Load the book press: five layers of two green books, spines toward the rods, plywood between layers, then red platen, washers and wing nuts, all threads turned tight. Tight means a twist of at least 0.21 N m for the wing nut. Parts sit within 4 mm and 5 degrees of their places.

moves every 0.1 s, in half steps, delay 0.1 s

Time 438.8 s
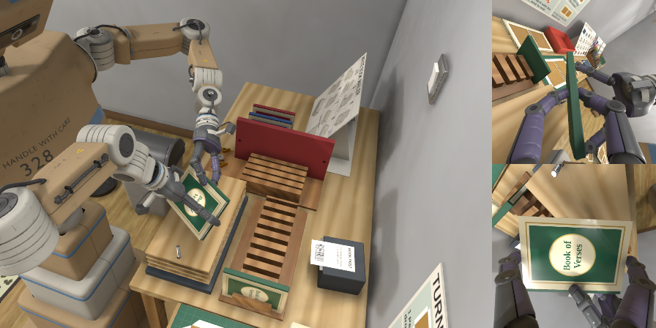C544 R482673394549582531439507579126t500413638i500587639e428607323 L488664401505532405443423471006t500510645i500487646e469630521

Rt500515507i500475509
Lt500475486i500541472
Rt500515507
hold
Lt500480490i500533481
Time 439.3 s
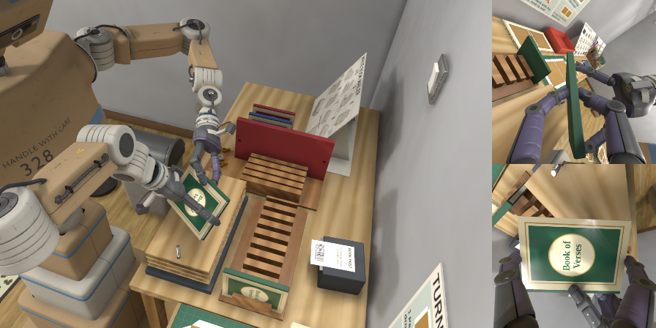C544 R482673394549582531439507579126t500414639i500585640e428607323 L488664401505532405442423471006t500510645i500487646e469630521

Lt500493497i500512495
Lt500501500i500499500
Lt500503500i500497500
Lt500505500i500496500
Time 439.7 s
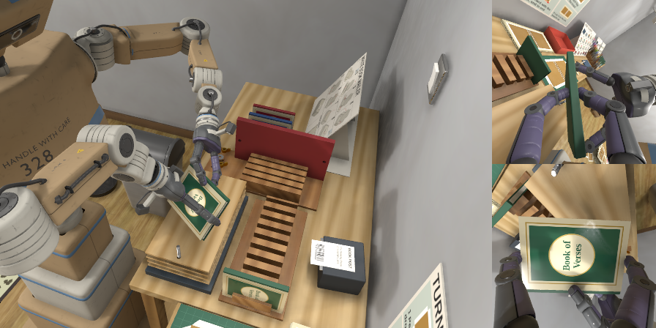C544 R482673394549582531439507579126t500414639i500585640e428608323 L488664401505532405442423472009t500512645i500486646e469630521

Lt500508500i500494500
Li500493500
Lt500505501i500494500
Li500498501
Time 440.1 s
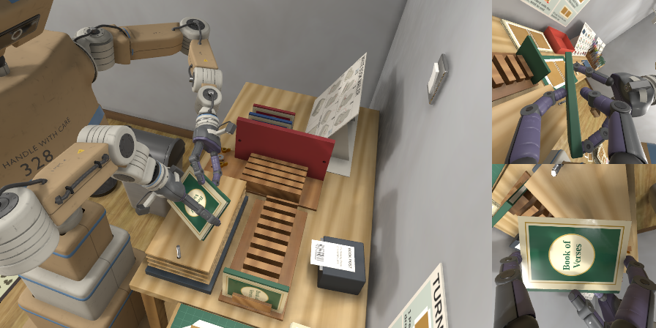C544 R482673394549582531439507579126t500414639i500585640e428608324 L488664401504532405443423472023t500519645i500480646e469630521

L498498503i500501501
L497494510i500502500
L496488525
L494480536
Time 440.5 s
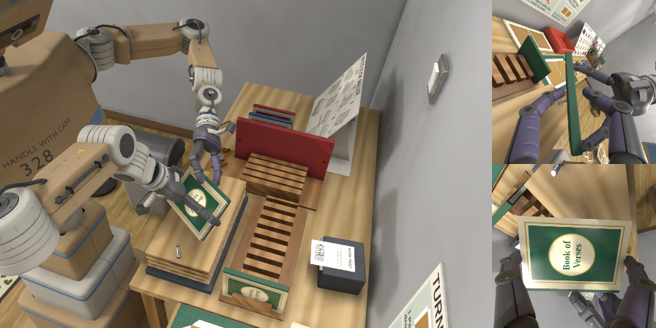C544 R482673394549582531439507579126t500414639i500585640e428608324 L488664402505532405443423472027t500521646i500478647e468630522

R496496499502502501500 L495466545
R496496499503506502500 L495452545
R496500499508518509500 L503446535505496497500t500494498i500509497
R496502499514532518500 L513452523511492493500t500497500i500503500
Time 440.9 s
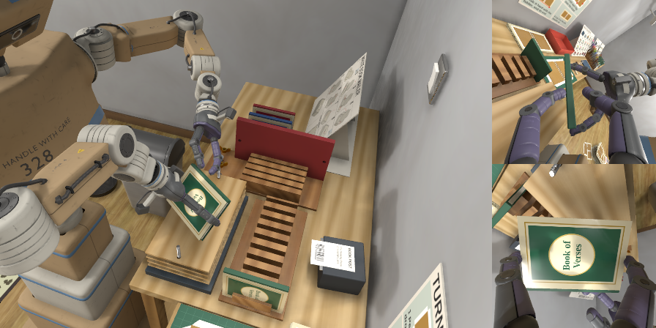C544 R482673395549582531440505580126t500414639i500585640e428608324 L487658411505531405443423472026t500521646i500479646e462627529

R495504496522550527500 L529482505520484488500t500492497i500512496
R494506498527564534500 L545518492529476479500t500501501i500498501e525472469
R494510498530572539500 L556548483537470473500i500497501e542478447
R494510498530574539500 L563566478539466470500e554482425
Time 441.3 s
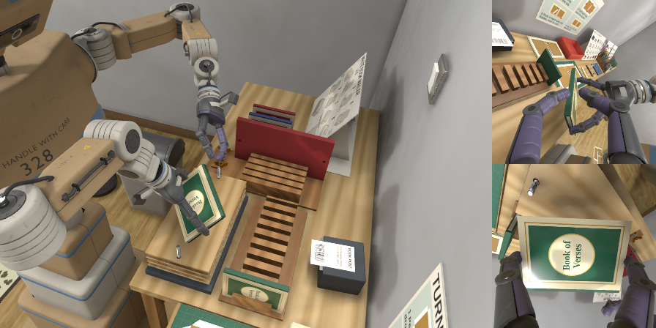C544 R482675394543586528470484594126t500414639i500584640e430610327 L494655413518542411440433456011t500515644i500487644e463622529

R493508499532576540500e506506518 L565574475542462469500
R493508499530578539500e503494515 L565576475542462469500i500499501
R494508498526580538500e502486520 L564572477539466470500
R494510498522580537500e503486522 L561570477534470473500
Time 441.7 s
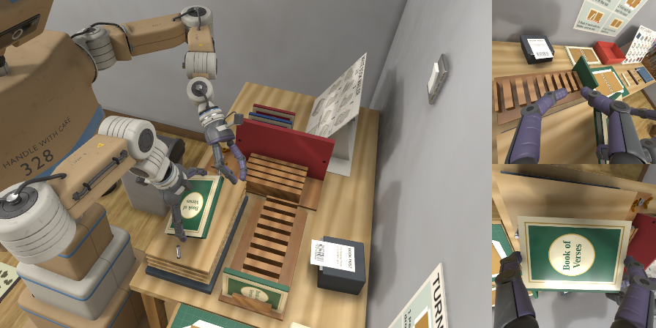C544 R481678394532591527529463588126t500414639i500584640e431611330 L509670410547558433444461427020t500519646i500482646e474618511

R493508499518582535500e504484531 L550560481525478481500
R492508501514584534500e503482535 L540550485517484488500
R493508499510584533500e503484541 L526532490
R493508499508584535500e507500543 L512518494
